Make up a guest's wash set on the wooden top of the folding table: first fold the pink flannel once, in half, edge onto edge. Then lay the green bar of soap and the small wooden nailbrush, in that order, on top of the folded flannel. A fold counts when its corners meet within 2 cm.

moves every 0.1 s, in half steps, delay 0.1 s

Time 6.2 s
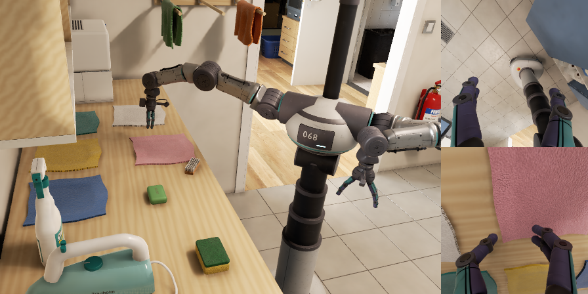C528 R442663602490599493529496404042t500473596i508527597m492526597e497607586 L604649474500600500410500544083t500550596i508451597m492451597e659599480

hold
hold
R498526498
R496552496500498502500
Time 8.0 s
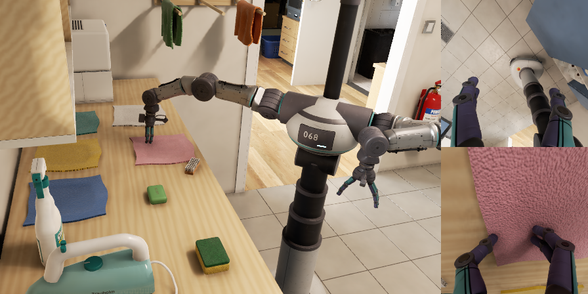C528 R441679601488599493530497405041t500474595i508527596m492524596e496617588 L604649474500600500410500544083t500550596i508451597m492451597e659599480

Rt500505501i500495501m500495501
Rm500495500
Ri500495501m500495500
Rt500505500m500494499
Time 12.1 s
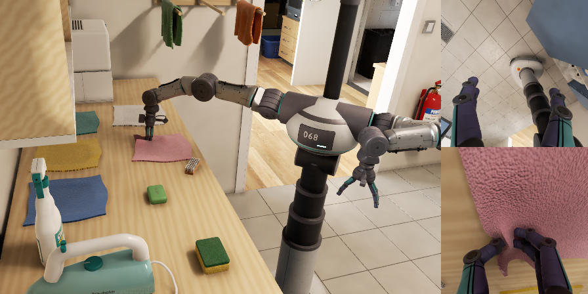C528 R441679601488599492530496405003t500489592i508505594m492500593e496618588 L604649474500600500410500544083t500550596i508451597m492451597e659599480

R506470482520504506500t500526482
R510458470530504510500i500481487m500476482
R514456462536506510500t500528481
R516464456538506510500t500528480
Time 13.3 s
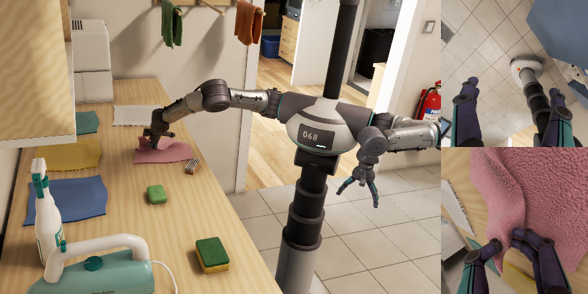C528 R449672576472579554516559421002t500487594i508503593m492498594e505607539 L604649474500600500410500544083t500550596i508451597m492451597e659599480

R502508494i500482488
Rt500529479i500483489
hold
Rm500477482
hold
Rt500522487i500491495m500487491
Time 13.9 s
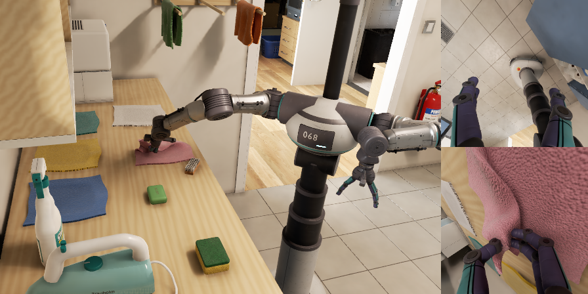C528 R449674574471577557514563423002t500486594i508502592m492497594e506612534 L604649474500600500410500544083t500550596i508451597m492451597e659599480

Rt500504499i500509503m500510501
Rt500489501i500522504m500526502
Rt500487502i500524504m500528502
Rt500484502m500524500
Rt500493501i500508500m500511500
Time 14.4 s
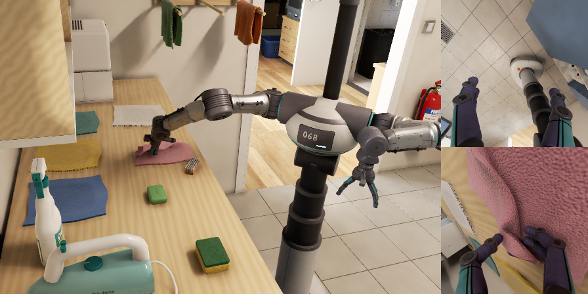C528 R449674574471577557514562423031t500478596i508521597m492519597e506612534 L604649474500600500410500544083t500550596i508451597m492451597e659599480

Rt500498500m500503500
Rt500501500
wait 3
R500498500
R500496500
R502492498
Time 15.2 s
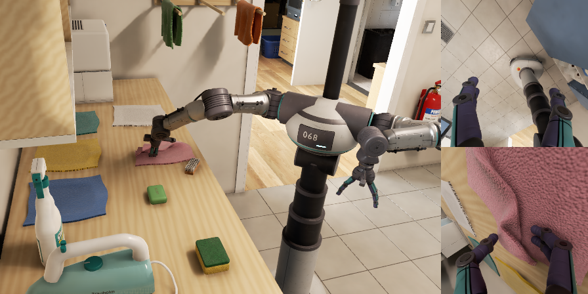C528 R449674574471577557515562423041t500474596i508525597m492526597e506612534 L604649474500600500410500544083t500550596i508451597m492451597e659599480

R508480480
R512462464498500498500
R512444470484498494500
R512434492470496490500
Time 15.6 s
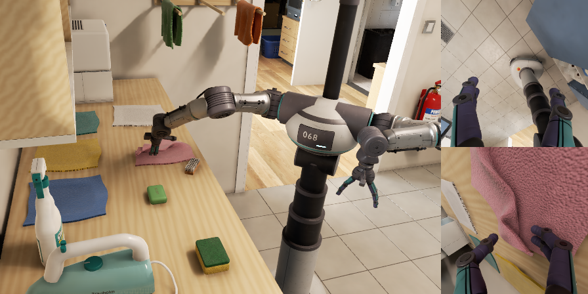C528 R450670570471577556515562423041t500474596i508525597m492526597e509609533 L604649474500600500410500544083t500550596i508451597m492451597e659599480

R520442528462496484500
R532458558462496480500
R540474578464496478500
R544482588466498478500e499450614
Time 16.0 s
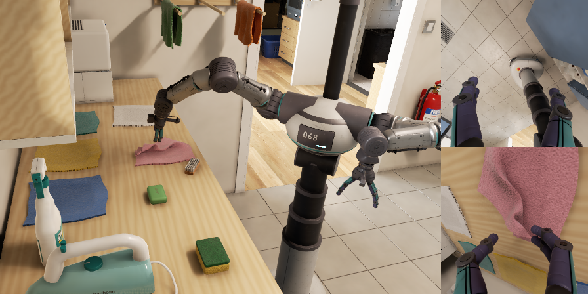C528 R455658574479591535522539411041t500474596i508525597m492526597e509589547 L604649474500600500410500544083t500550596i508451597m492451597e659599480

R544486590466498478500e503466614
R544488586466498478500e505482602
R536490572472498482500e504496574
R528492554480498488500e500502548
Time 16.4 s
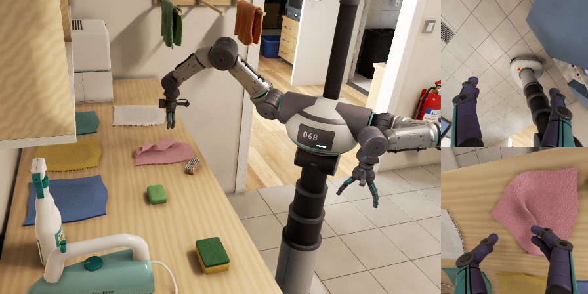C528 R464655592494599510528511405041t500474596i508525597m492526597e510581570 L604649474500600500410500544083t500550596i508451597m492451597e659599480

R514494530490498494500e500502524
R504496510496500498500e498502506
R500498502
hold
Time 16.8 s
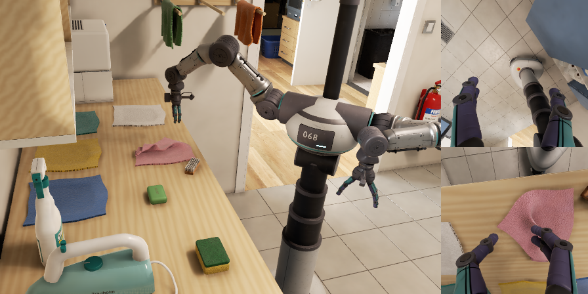C528 R468654600500600500530500405041t500474596i508525597m492526597e510582577 L604649474500600500410500544083t500550596i508451597m492451597e659599480

R498504500
R490524500e482520496
R478548500498498498500e468538500
R468568502498496498500e460554512
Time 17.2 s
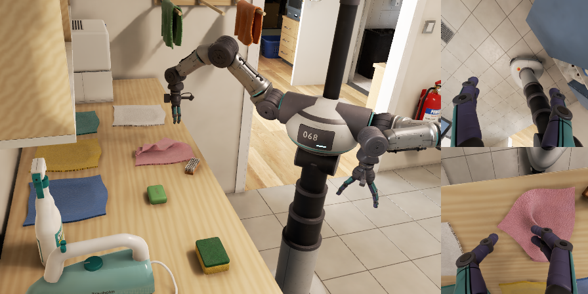C528 R467656600500600500529500404041t500474596i508525597m492526597e508583577 L604649474500600500410500544083t500550596i508451597m492451597e659599480

R464576502498496500500e460562520
R472566502498498500500e468556518
R480552502498498500500
R488538502
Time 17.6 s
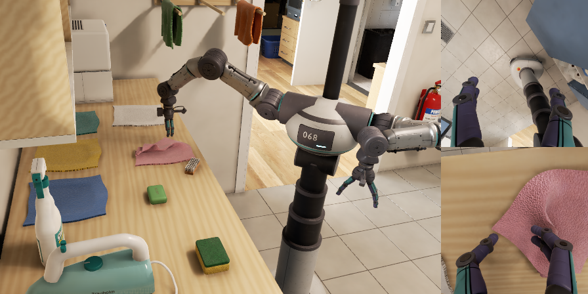C528 R461670600501600498532498405041t500474596i508525597m492526597e501595580 L604649474500600500410500544083t500550596i508451597m492451597e659599480

R494532500
R498528500
R500526500
R500516500
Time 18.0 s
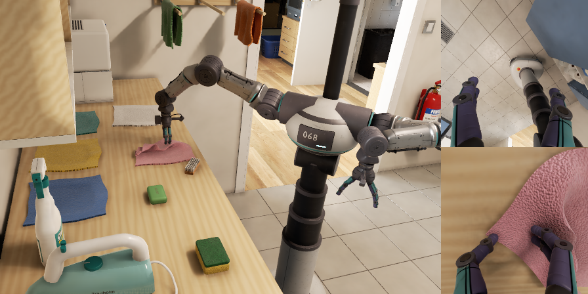C528 R459678600501600498532498405041t500474596i508525597m492526597e498601582 L604649474500600500410500544083t500550596i508451597m492451597e659599480

Rm500499500
Ri500500501
hold
Rt500502501i500498501m500498501
Rt500505501i500495501m500495501
hold
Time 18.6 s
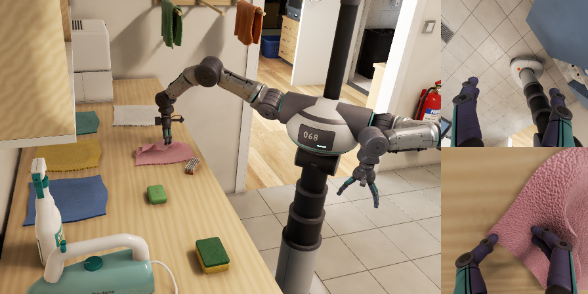C528 R459679600500600498532498405040t500474596i508525596m492526596e498602582 L604649474500600500410500544083t500550596i508451597m492451597e659599480

Rt500505500i500495500m500495500
Rt500505500m500495500
Rt500505500m500495500
Rt500505500i500495500
Rm500495500
Rt500505500i500495500
Rt500505500m500495500
Rt500505500i500495500
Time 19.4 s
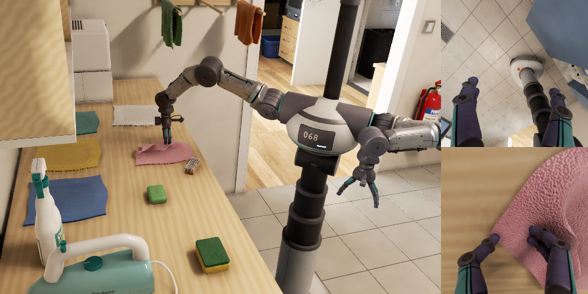C528 R459679600500600498532498405034t500476596i508522596m492519596e498602582 L604649474500600500410500544083t500550596i508451597m492451597e659599480

Rt500505500m500495500
Rt500505500i500495500
Rm500496500
Rt500505500m500496500
Rt500503500i500496500m500496500
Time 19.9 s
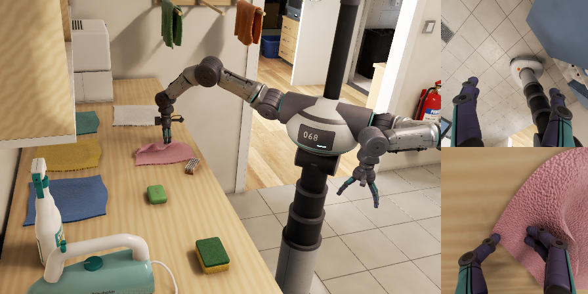C528 R459679600500600498532498405030t500477596i508520596m492517596e498602582 L604649474500600500410500544083t500550596i508451597m492451597e659599480

Rt500501500
Ri500496501m500496501
hold
Rt500501500i500496500m500496500
Rt500501500i500495500m500495500
Ri500495500m500495500
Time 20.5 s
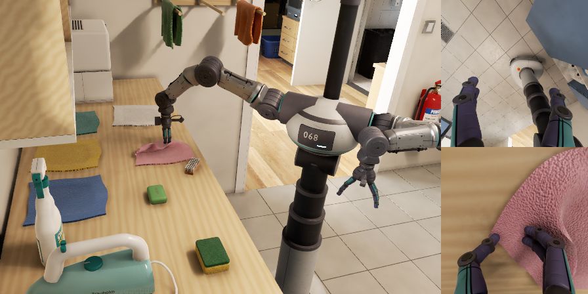C528 R459679600500600498532498405028t500476596i508517597m492514597e498601582 L604649474500600500410500544083t500550596i508451597m492451597e659599480

Ri500496500m500499500
Rt500501500i500496500
Ri500496500m500501500
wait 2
Rt500500501i500496501
hold
Rt500507499i500496499m500497499
Rt500522492i500485493m500486494
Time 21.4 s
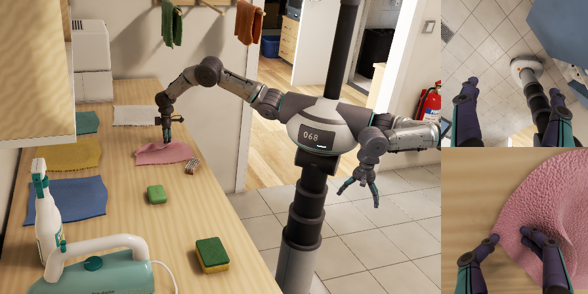C528 R459679600500600498532498405025t500476596i508512597m492513596e498602582 L604649474500600500410500544083t500550596i508451597m492451597e659599480

Rt500534482i500476486m500477487
Rt500533479i500476485m500476486
Rt500524484i500480488m500480489
hold
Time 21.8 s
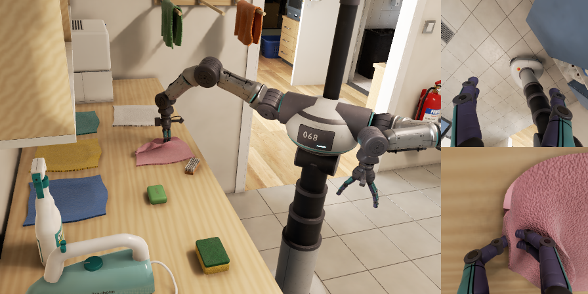C528 R459679600500600498532498405001t500491591i508503592m492504592e498602582 L604649474500600500410500544083t500550596i508451597m492451597e659599480

hold
hold
R508480494508494502500t500524483i500480487m500480488
R516454486516486506500
R524444478522478510500t500525482i500480487m500479486
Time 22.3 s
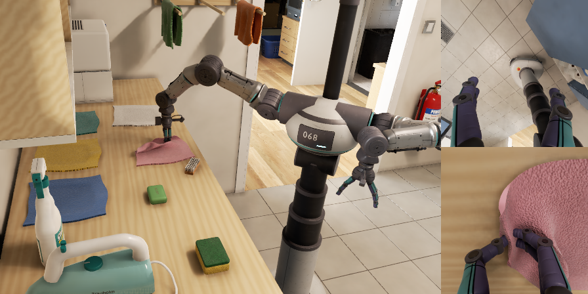C528 R460677599499600502535502406001t500490592i508501593m492503594e498600581 L604649474500600500410500544083t500550596i508451597m492451597e659599480

R528450472526474514500m500478486
R528464472528472516500
R528478472528472516500t500526481i500480486
R530490472526470516500t500526480m500478485
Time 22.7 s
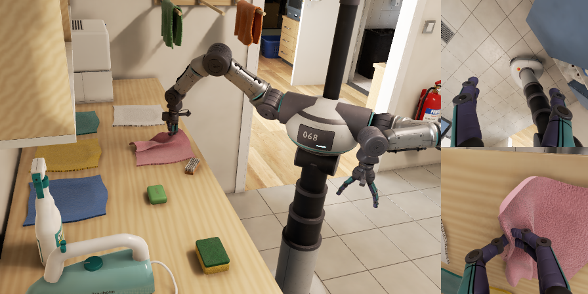C528 R465667594487597519551523417000t500490593i508500593m492502594e505587569 L604649474500600500410500544083t500550596i508451597m492451597e659599480

R530500470526470518500
R532508470524470520500
R532514470520468522500
R532520472518468522500i500480486
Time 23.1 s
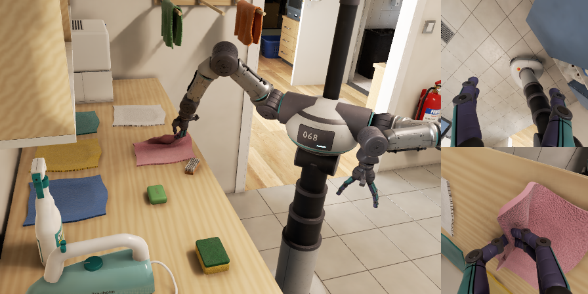C528 R472668588468589532562545436000t500490593i508500593m492502594e510583558 L604649474500600500410500544083t500550596i508451597m492451597e659599480

R530524474518470522500
R524522476516474518500t500527480e492524466
R518518482512480514500
R510510490506490508500
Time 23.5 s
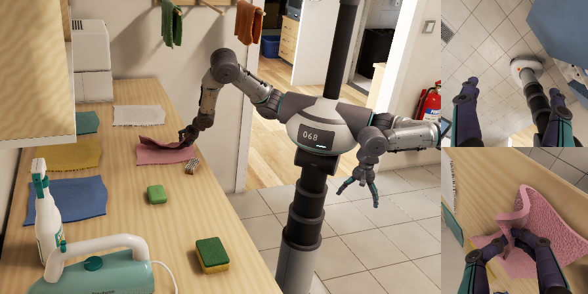C528 R477672582450580534566561456000t500490593i508500594m492502594e510586550 L604649474500600500410500544083t500550596i508451597m492451597e659599480

Ri500480485m500478484
R500500500
hold
hold
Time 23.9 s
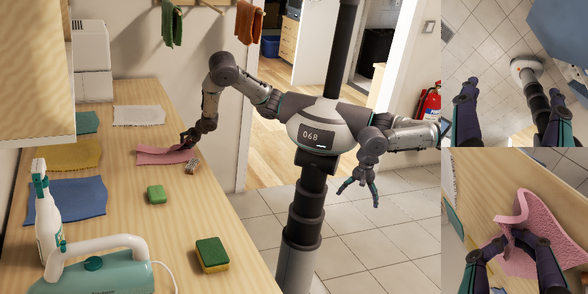C528 R478673581447578534566563459000t500490593i508500594m492502594e509588548 L604649474500600500410500544083t500550596i508451597m492451597e659599480

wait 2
Rt500526480i500480486m500478485
Rt500519489i500490493m500488492
Rt500499500i500510502m500508501
Rt500484503i500526503m500524502
Rt500480502i500528502m500526501
Rt500482502i500523501m500521501
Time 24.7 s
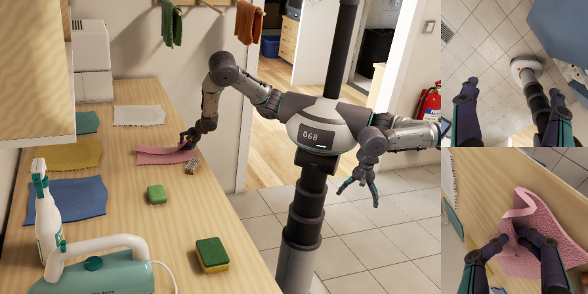C528 R478673581447578534566563459019t500483595i508513596m492514596e509588548 L604649474500600500410500544083t500550596i508451597m492451597e659599480

Rt500492500i500510500m500510500
Rm500503500
hold
Ri500499500
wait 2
R512472492t500497500i500503500m500503500
